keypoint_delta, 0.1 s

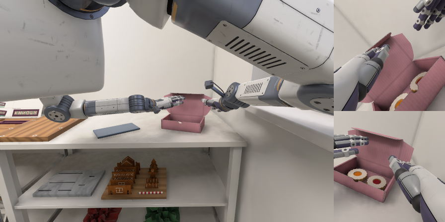R 166 203 695, -43 83 36, 25 -27 93, 29, tips 56 104 74, 26 141 100, 5 153 102, -18 143 100, -40 121 88. L 33 217 815, 47 76 45, -61 65 -46, 30, tips 55 -104 74, 27 -144 97, 4 -153 102, -18 -143 99, -40 -122 86. Base. Camera 305, 0 24 97, 100 1 0

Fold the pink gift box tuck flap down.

R510495508483487506487494497t500500500i500503496m500500500r500503496l500501498 L485478498506507471501512483t500500501i500501500m500500500r500499499l500500500 B500500500
